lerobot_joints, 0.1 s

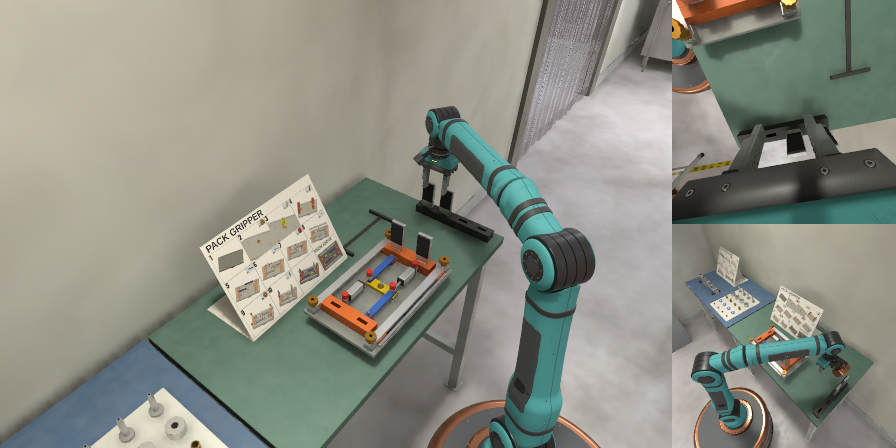R joints 34 4 86 1 90 56, 588 -350 200, 0 1 -100, 100 0 0, 55. Base. Camera -21 850 1130, 50 -59 -63, -77 -63 -2
{"j1.pos": 33.8, "j2.pos": 3.6, "j3.pos": 86.3, "j4.pos": 0.6, "j5.pos": 90.1, "j6.pos": 56.5, "grip.pos": 50, "forward.pos": 0.0, "left.pos": 0.0, "turn_left.pos": 0.0}

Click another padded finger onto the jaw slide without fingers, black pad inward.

{"j1.pos": 38.4, "j2.pos": 7.5, "j3.pos": 83.5, "j4.pos": 0.2, "j5.pos": 88.9, "j6.pos": 52.4, "grip.pos": 50, "forward.pos": 0.1, "left.pos": 0.0, "turn_left.pos": 0.0}
